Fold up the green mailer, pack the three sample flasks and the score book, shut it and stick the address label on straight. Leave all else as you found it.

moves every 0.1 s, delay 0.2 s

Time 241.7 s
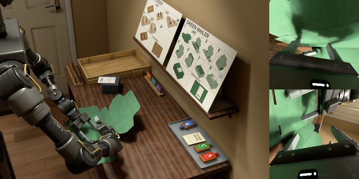C533 R456776581470527591452413510110e449724469 L443794580563572471541501591089e365729655

hold
hold
hold
hold
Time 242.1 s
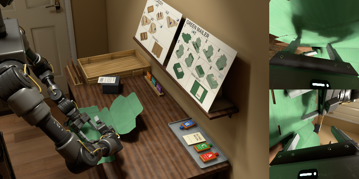C533 R456776581470527591452413510110e449725469 L443795580564572471541501591089e365729655

hold
R502502501
hold
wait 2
R489498495
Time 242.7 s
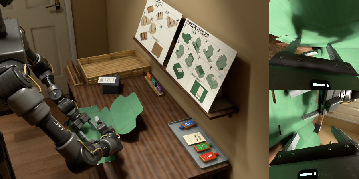C533 R456776581470527591452413510110e449725470 L443795580564572471541501591089e365729655

R476495488
R466494481
R466494477e483501466
R471497469
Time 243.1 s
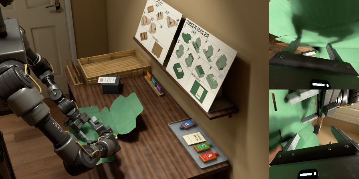C533 R450775578470528591452413511110e444726462 L443795580563572471541501591089e365729655

R478501462 L501505501499501502500
R483504458500500501500 L501500500500506503500
R484504458501500502500 L501494499501511503460
R483505459501502505500 L501488499501516503460
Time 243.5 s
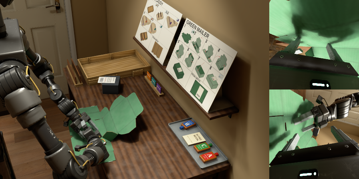C533 R438774564470528591452413511110e438724447 L443795580563572470542501591090e366728656

R481507460501504508500 L500486502502518503460
R479508463502505511500 L501490509502518503460
R480510466503506513500 L504495514503518503468
R482517472502506512500 L506499519503518503500
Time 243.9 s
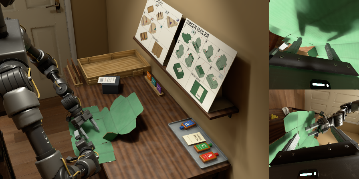C533 R431777548472525593460409512110e430720434 L443790581553575460561500579065e373722663

R485524483502505510500 L507500520503518503500
R488524505 L507500521503519503500
R490518527 L507501521503519503500
R490509541 L506503520503517503500
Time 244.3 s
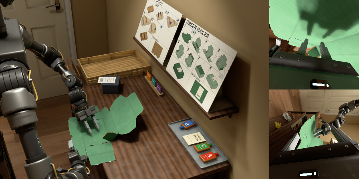C533 R424784538476517595475404511110e422723433 L445790588539579452579499562041e381713668

R490504543 L505507518503514502500
R491500539e499513524 L503515511502509501500e514495496
R492497532e500510519 L501520504
R495486519e500502505 L500515500500501500500
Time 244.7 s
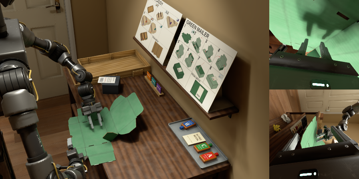C533 R420787556475517595476404511110e421730444 L448793596525582448591500542041e388708669

R500500500 L500500500
hold
hold
hold
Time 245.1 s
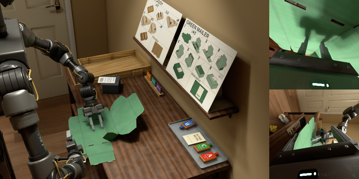C533 R419787559476518595475404512110e421731446 L448795596524582448591500541041e389709668

hold
R499499500
R498495503 L500503500
R497489506 L500505500
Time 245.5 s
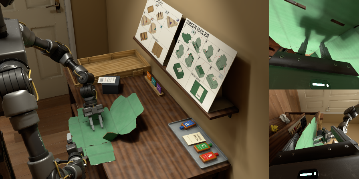C533 R419787559476517595475404511110e421731446 L448795596524582448591500541041e389709668

R500477506 L500506500
R506466504
R517463506
R528466509
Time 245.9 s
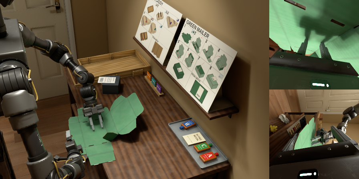C533 R418781560476518595475404512110e421730443 L448795596524581447591500541041e389709668

R537479512 L499509500
R542492514
R538505514
R529512509
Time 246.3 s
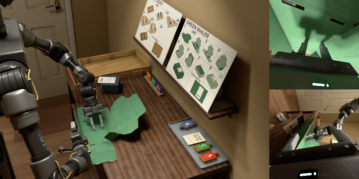C533 R429770563475518595476404512110e429728445 L449795596524581447591500541040e389709668

R505505500
R483495490
R470496477e483493472
R472503467
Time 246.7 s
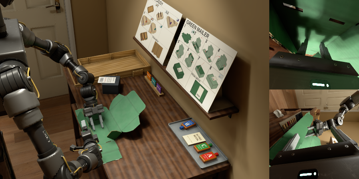C533 R434771565475517595476404511110e430728446 L449795596525581447591499542040e389709668

R490510463
R510512468500500499500
R525506490499499496500
R528498513499497493500
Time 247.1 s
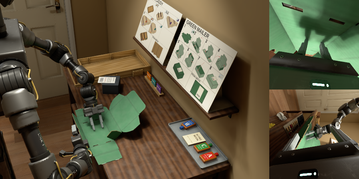C533 R429773551476518595475404511110e426723436 L448795596525581447591499542040e389709668

R521495531499497492500
R509497538499497492500
R495503540498497491500
R486508536498497491500
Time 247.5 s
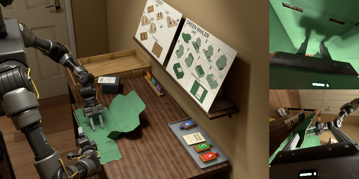C533 R437773558474521594466407512110e433725444 L448795596525581447591499542040e389709668

R479511529499497492500
R477510520499497493500
R485507509
R496501503500499498500
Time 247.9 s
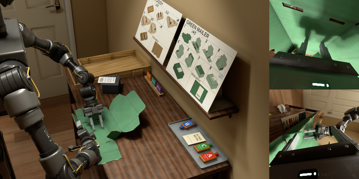C533 R431776571473526593455412512110e433729453 L448795596525581447591499541040e389709668

R513492503502499495500
R525483506503497490500e521491502
R521478503505496486500e521489498
R510479498506495483500
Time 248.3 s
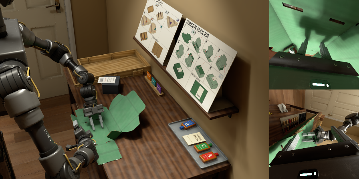C533 R432775573473527593448415510110e436728454 L448795596525581447591499541040e389709668

R502482495507494482500
R503485495507494482500
R508493498506495482500
R515500500506495482500
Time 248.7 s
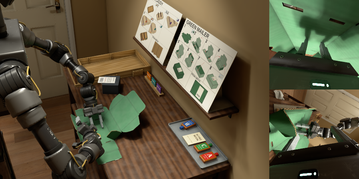C533 R436767573472526593429429499110e440725451 L448795596525581447591499541040e389709668

R519505500507495482500
R519507500507495482500
R519507500506495482500
R519507500506495482500
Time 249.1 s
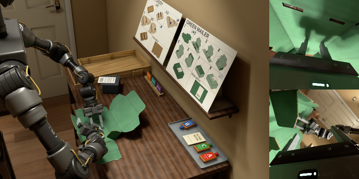C533 R442767572472524593414451487110e444723452 L448795596525581447591499541040e389709668

R520507500506495483500
R519507501506495483500
R517506501505495485500
R513505501504496487500
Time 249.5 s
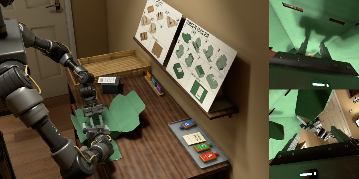C533 R451770572471523593405478476110e449721456 L448795596525581447591499541040e389709668

R508503500502498493500
hold
R500500500500500500500
hold
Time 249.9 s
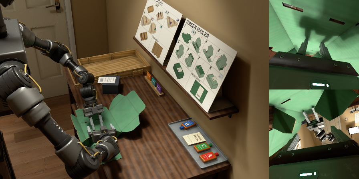C533 R454771572470523593404491472110e451720458 L448795596525581447591499541040e389709668

hold
hold
hold
R500500500
R499500500
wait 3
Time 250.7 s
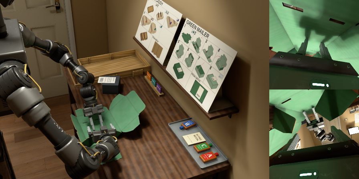C533 R454771572470523593404491472110e451720458 L448795596525581447591499541040e389709668

R506504502500496501500
R511507504500492501500
R512511505500492501500
R507515503499494501500 L497504499
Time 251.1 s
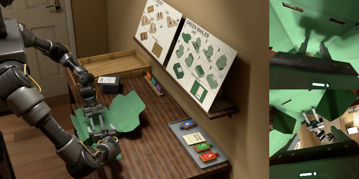C533 R456772573466522591406490467110e454719462 L448795596525581447591499542040e389709668

R498511499 L494496498
R491504496 L490487497
R485504493499500502500 L491480496
R485505493 L492480496
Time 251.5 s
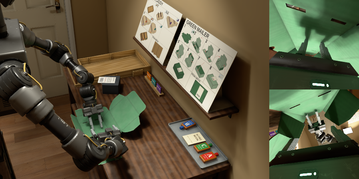C533 R456776573461522589408490462110e456719467 L446793595524582448591500541041e388708669

R487508494500500499500 L495488498
R489512495500500495484
R495513498498500496500
R501512500494500500460
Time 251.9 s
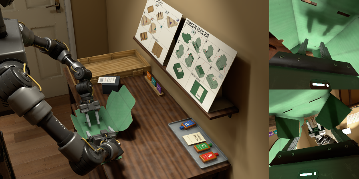C533 R451778571462523590408495462099e453720463 L444787594524582448591500541041e387706672

R504513501492500500500
R505514502493499497463
R505514501495499493500
R504513501496500490486
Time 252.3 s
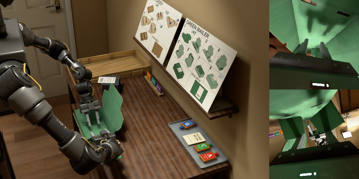C533 R452780572461529587408493462052e455719465 L444787594524582448591500541041e387706672

R502510500497501492500
hold
R499507499499500499500
hold
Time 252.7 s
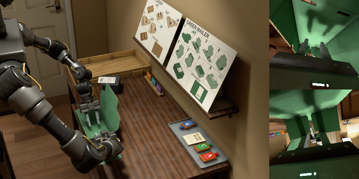C533 R454782572464535587408501462037e456718465 L444787594524582448591499541041e387706672

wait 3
L501500500
hold
hold
L497495517499498500500
L492490534499496500500
L488486548498494500500
